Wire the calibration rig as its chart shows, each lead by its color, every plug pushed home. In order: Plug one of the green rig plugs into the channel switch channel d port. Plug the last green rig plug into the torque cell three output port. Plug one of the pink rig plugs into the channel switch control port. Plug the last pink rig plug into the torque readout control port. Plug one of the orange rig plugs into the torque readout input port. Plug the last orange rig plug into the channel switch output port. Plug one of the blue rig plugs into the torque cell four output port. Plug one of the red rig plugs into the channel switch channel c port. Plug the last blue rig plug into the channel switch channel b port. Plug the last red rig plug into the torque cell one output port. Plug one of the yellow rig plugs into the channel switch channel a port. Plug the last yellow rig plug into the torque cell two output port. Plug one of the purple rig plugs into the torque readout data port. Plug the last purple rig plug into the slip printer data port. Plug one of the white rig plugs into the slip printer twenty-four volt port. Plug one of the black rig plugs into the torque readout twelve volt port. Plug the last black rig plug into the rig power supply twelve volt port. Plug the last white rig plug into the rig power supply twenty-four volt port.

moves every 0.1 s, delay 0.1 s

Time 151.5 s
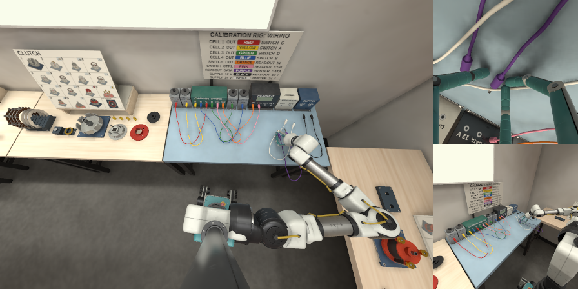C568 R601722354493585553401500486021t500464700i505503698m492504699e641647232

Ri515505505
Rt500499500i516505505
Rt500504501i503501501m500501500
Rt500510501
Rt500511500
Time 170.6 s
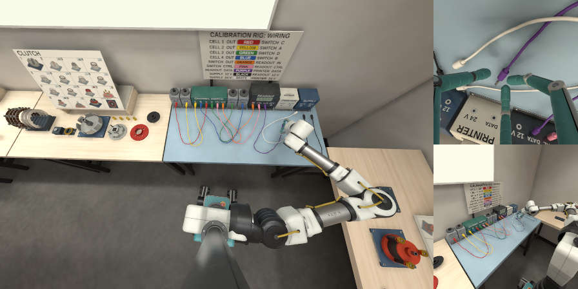C568 R610712367515585550404500529021t500467700i508504700m492504699e639641248

hold
hold
hold
hold
R496510503
R494520507499500500500
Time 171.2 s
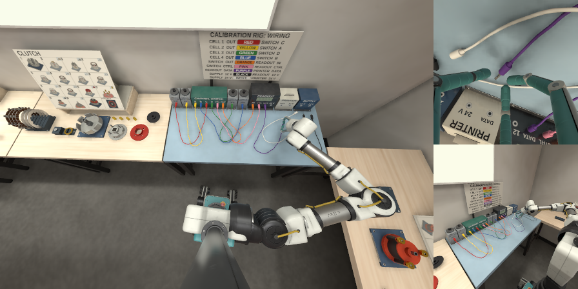C568 R610712370511585552402500521021t500467700i508504700m492504699e639641249

R494526507
R496523505
R498518501
R499513499e500502501
hold
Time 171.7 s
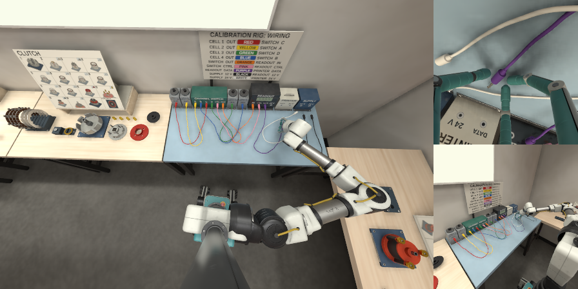C568 R609720373511585551402500521021t500467700i508504700m492504699e638643253

R499504499
Ri506502502
Ri509503503
Rt500501499i512504504
Ri515505505
Rt500506500i503501501
Rt500511500
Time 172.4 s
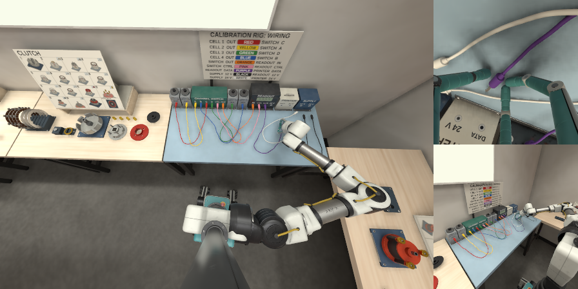C568 R609722373511585552402500521019t500467699i505503698m492504699e638643253

Rt500511500
Rt500511500
Rt500511501
Rt500511496i488492495m516491493
Rt500522490i472482485m531482483
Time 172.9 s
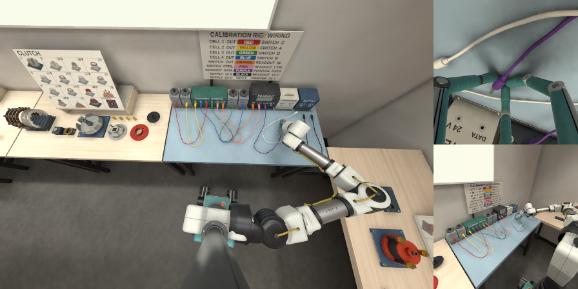C568 R609722373512585552402501521011t500480700i505504698m492505699e638643253

Rt500532484i460475473m541476473
hold
Rt500532487i462476474m541476473
R499496499
R499489500
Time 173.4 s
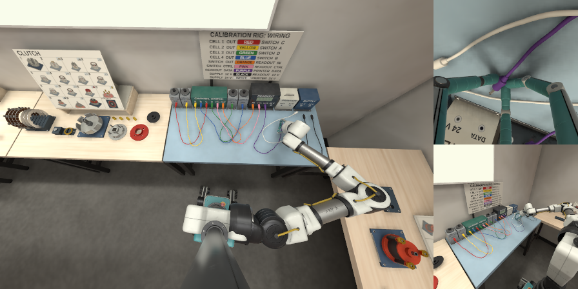C568 R609722373511585552402501521006t500482697i502504697m495503698e638643253

R499479504500499500500
R499468511500495498500t500524491i469480481m534481480
R499467523500492497500t500521493i473482485m530483484
R500474537500490495500e490485527
R501484545500490495500e486485537
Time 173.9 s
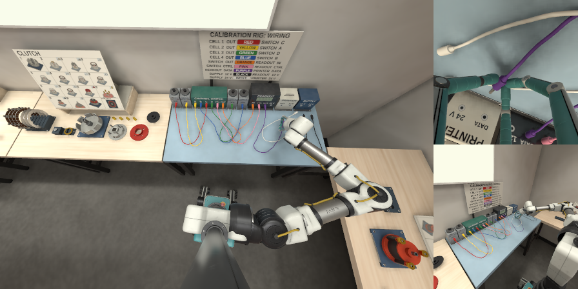C568 R609715376510585552401502517006t500482697i502504697m495503698e637641254

R501493547500490495500
R500499541500490495500
R500503533500489495500
R500504522500491496500
R500502511500494497500
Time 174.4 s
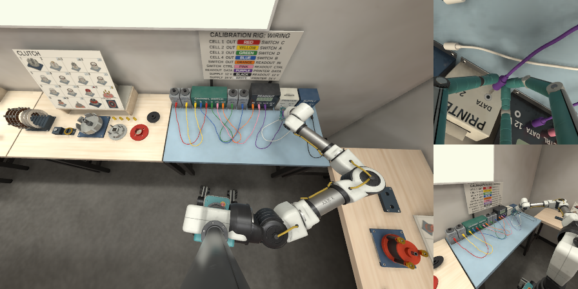C568 R610712393508585553400508503006t500482697i502504698m495503698e632636268

R500500504
hold
hold
hold
R498498500501501500500
R498498501502501500500
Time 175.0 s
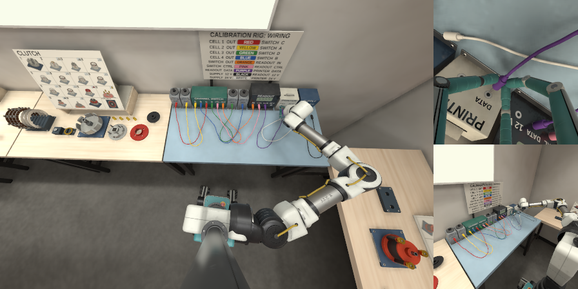C568 R610713396508585553401511497006t500482697i502504698m495503698e631636270

R498498503503501500500
R498499505
R498499506
R498498507
R499498507
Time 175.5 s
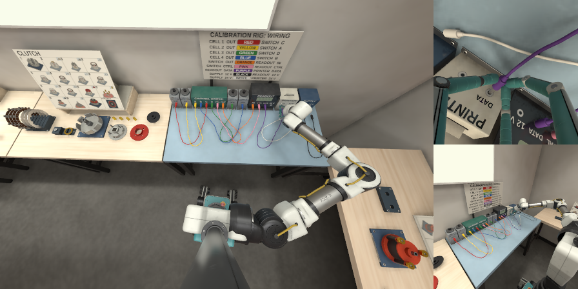C568 R609713398508583555401511499006t500482697i502504698m495503698e630637271

R499498506
R499498506
R499498506
R499498507
R499498508t500525491i469480481m533481480
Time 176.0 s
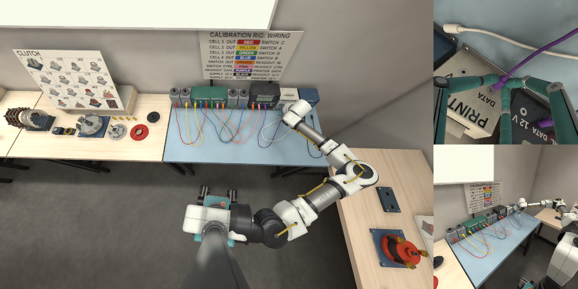C568 R610713400508583555401511499006t500482697i503504698m495503698e629637273

R499498509t500528489i464478477m537478477
R499498509t500532487i461475474m541476474
R499498508m541476473
R499498509
R498498511
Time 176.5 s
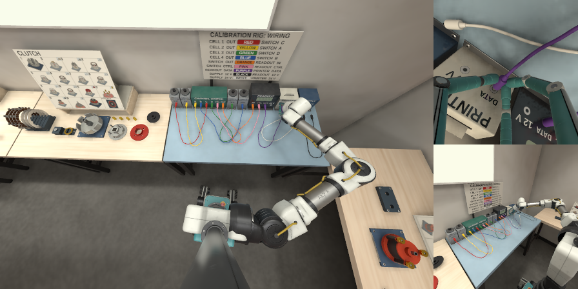C568 R610713403508583555401511499005t500482697i503503698m497503698e628637276

R498498512
R498498513m539476474
R498498513i460476473
R498497509
hold
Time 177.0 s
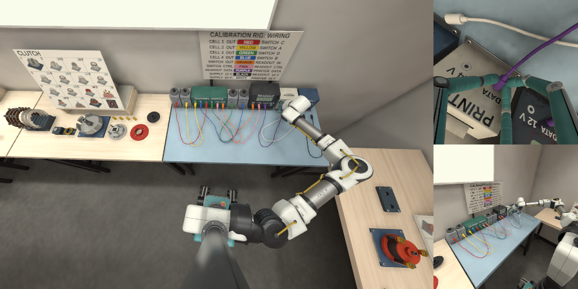C568 R610713406509583554401511499005t500482697i504503698m497503698e626637278

hold
hold
R497498500
R497498495
R497498494e504499493
hold
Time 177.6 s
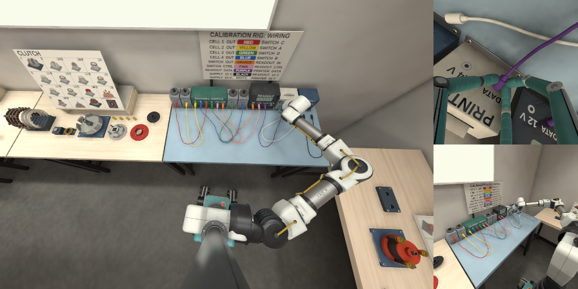C568 R610713405509583555401511499005t500482697i503503698m497503698e626637278

Rt500532487
hold
hold
Rt500486500i505501501m496502501
Rt500487500i505501502
Rt500487500
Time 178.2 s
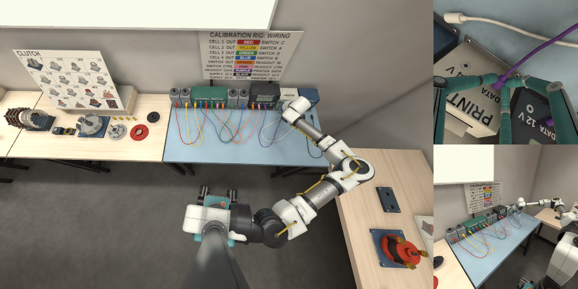C568 R609713405508583555401511499010t500477697i504503698m495502699e627636276

Rt500488501
Rt500494501
Rt500498502
hold
hold
hold
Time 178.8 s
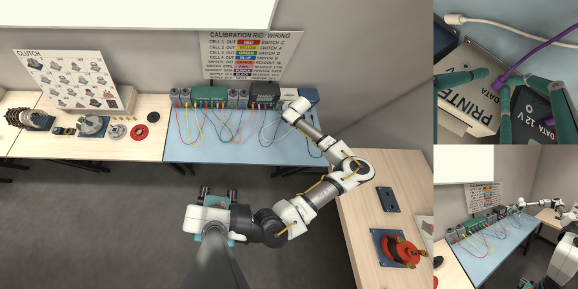C568 R610713404508583555401511499023t500464699i507504700m492504699e627636276

R499491496
R501484493500502500500
R506476489500508501500
R513474487500516502500
R523479486500521503500
R533486486501524504500
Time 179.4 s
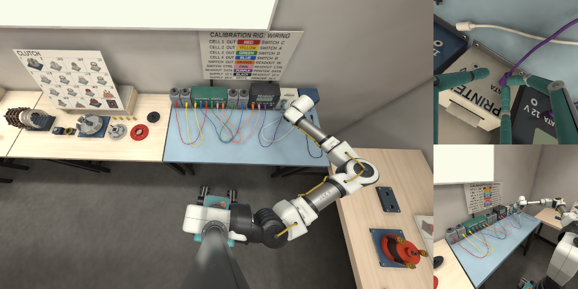C568 R613707401512583554401509508023t500464699i507504700m492504699e628635274

R540494487501525504500e503498495
R542502488501526504500e502501497
R538509491500526504500
R532515493500526503500
R522518496500526503500
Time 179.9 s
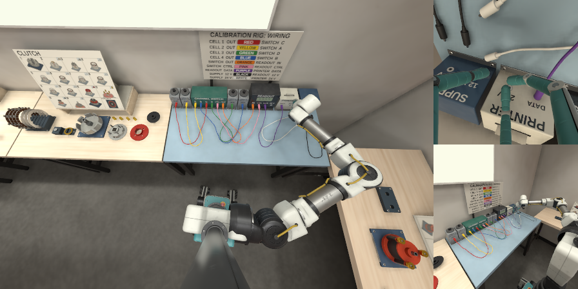C568 R629706397525584548409503542023t500464699i507504700m492504699e629634271

R513517498500524503500
R505512500501517502500
R501506500501510501500
hold
R499498499
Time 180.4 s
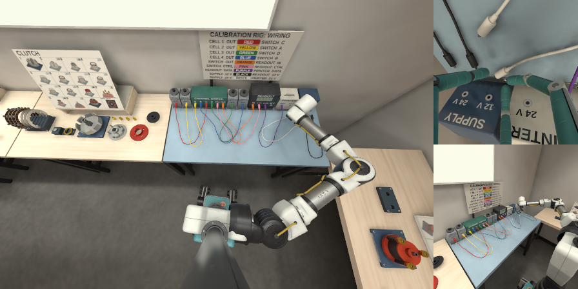C568 R634712396534585541423500564023t500464699i507504700m492504699e627636276

hold
hold
R501502507500502500500
R503506514500504500500
R504513517500505500500
R503517515500506500500
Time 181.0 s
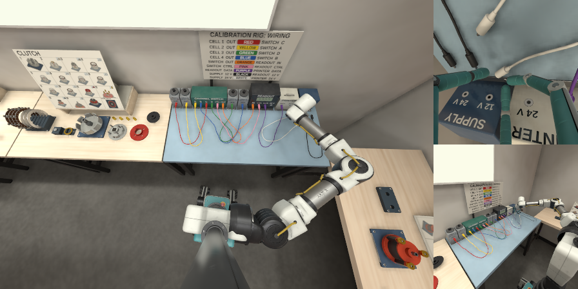C568 R635713398535585540424500565023t500464699i507504700m492504699e626637278

R502519508
R500518504e493507511
R499516501
R499512500
hold
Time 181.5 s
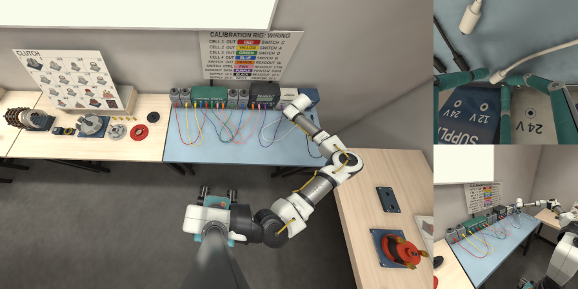C568 R636720402536585538428500569023t500464699i507504700m492504699e622640284

R499504499
Ri505501501
Ri508502503
Ri512503504
Rt500501501i515504505
Rt500505500i503501501
Rt500510500
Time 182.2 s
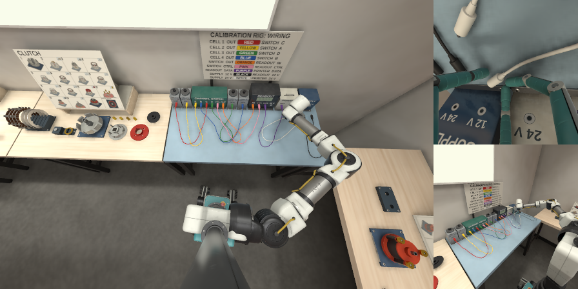C568 R637722402537585539428500569021t500464700i505503698m492505699e623640285

R499502498t500513499
Rt500512500
Rt500512500
Rt500511500
Rt500505498i495495498m509495497
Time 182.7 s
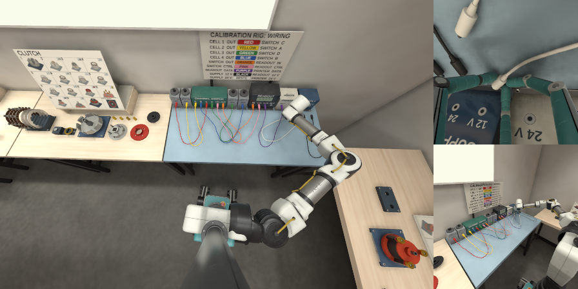C568 R637722402537585538428500569012t500479700i505505698m492505699e623640285

Rt500517492i477484488m525485487
Rt500530486i463476476m539477476
Rt500534485i461476474m540477474
R498498499m541477474
R498493499
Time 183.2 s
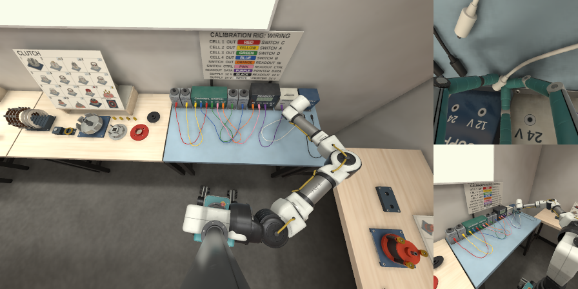C568 R637722402537585538428500569006t500482697i502504697m495503698e622640285

R498486497499496500500t500532487
R498478496499489499500t500529489i466477478m537478477
R497472494499483498500t500521493i474482485m529483484
R496468493499478497500
R493467492499477497500
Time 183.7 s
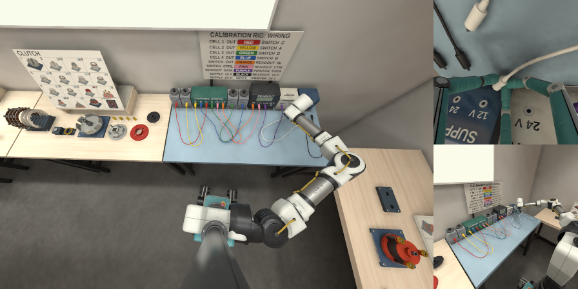C568 R636718401534585541422501563006t500482697i502504697m495503698e624639281

R489468492499476497500t500522492
R483474493499476497500e509491482
R477486495499476497500
R476499497499477497500
R480511499499477497500
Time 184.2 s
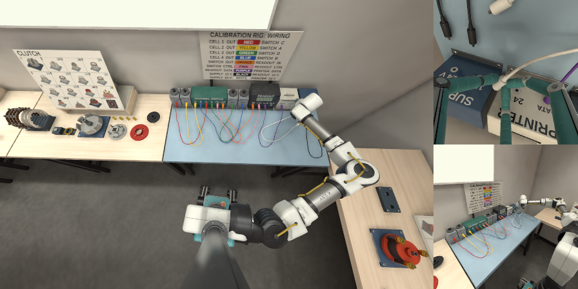C568 R631707399523584549406506534006t500482698i502504697m495503698e629635273

R487516501499477497500
R494516501499476497500
R498511501499480498500
R500506499500487499500
R499502499
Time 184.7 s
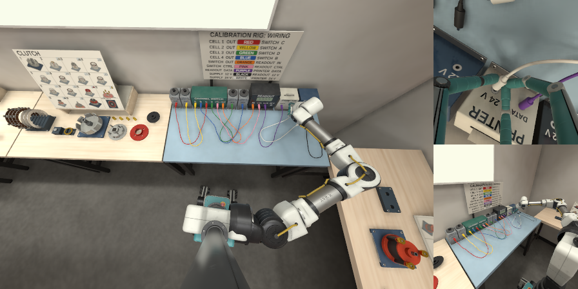C568 R625712400510584553401510503006t500482698i502504697m495503698e630637271

hold
hold
hold
R499498499
R499498501
R498498503501501499500
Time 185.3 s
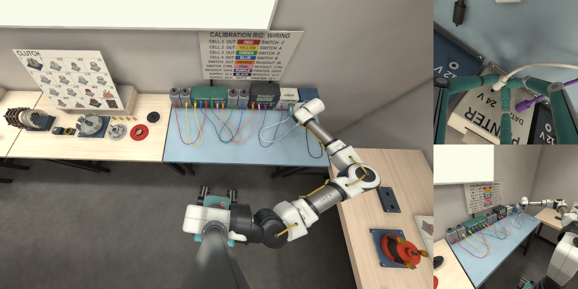C568 R625713400507584554401510498006t500482698i502504697m495503698e631638270

R498499505
R498499506
R498498506
R498498506500500500500
R498498505
